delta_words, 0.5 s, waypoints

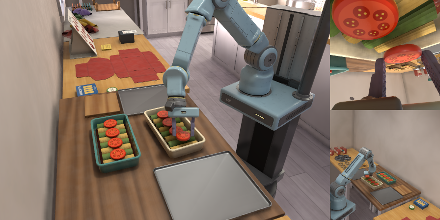R 36 545 706, -1 81 -59, 100 -2 -5, 50. Camera 616, 0 54 84, 100 0 0

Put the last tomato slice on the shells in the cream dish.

R right 1 down 17 tipaway 0 open 6
